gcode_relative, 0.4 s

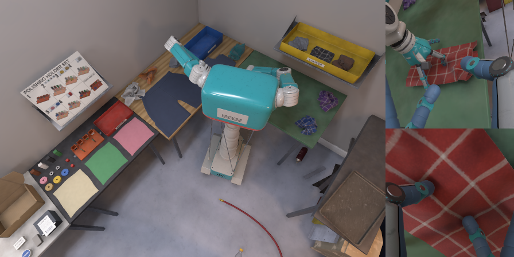R 419 -9 815, 1 0 -100, 92 -39 1, 48, tips 0 -31 123, 97 0 108, 0 31 123, -96 0 108. L 310 178 993, 0 -90 -44, -98 -8 17, 36, tips 0 25 123, 95 0 110, 0 -25 123, -97 0 108. Base. Camera -792 -85 2350, 40 22 -89, 35 -93 -8

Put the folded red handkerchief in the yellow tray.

T1 G91 G1 X-0.4 Y0.3 Z-5.4
T2 G91 G1 X0.0 Y0.0 Z0.0 A0.0 B0.0 C0.0 S36.6
